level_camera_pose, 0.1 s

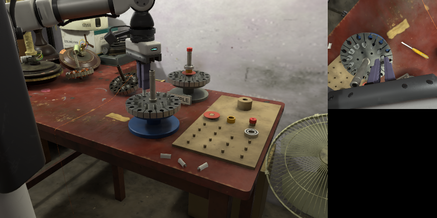R -59 240 711, -1 100 -1, -57 0 82, 10. Base. Camera 354, 0 41 91, 100 1 0
R485560428499600499443500582010 B500500500

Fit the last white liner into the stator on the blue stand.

R485561428499600499443500582008
